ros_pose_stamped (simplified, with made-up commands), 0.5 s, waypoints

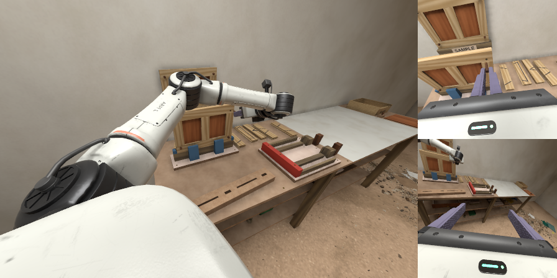R 375 -335 420, 65 66 -38, 75 -64 18, 128. L 584 531 277, 16 87 -46, 98 -18 0, 11. Base. Head 57 33. Camera 119 75 544, 46 70 -55, 84 -55 0
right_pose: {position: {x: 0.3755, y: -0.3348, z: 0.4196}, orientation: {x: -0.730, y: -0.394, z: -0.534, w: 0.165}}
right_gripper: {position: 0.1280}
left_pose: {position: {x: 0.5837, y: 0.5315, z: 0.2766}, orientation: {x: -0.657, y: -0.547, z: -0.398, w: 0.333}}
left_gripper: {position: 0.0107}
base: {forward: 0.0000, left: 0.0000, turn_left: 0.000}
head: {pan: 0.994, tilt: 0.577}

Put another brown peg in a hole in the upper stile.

right_pose: {position: {x: 0.3752, y: -0.3350, z: 0.4197}, orientation: {x: -0.730, y: -0.394, z: -0.534, w: 0.165}}
left_pose: {position: {x: 0.5874, y: 0.5522, z: 0.2668}, orientation: {x: -0.658, y: -0.548, z: -0.398, w: 0.330}}
left_gripper: {position: 0.0000}
base: {forward: 0.0000, left: -0.0001, turn_left: 0.000}
head: {pan: 0.989, tilt: 0.577}
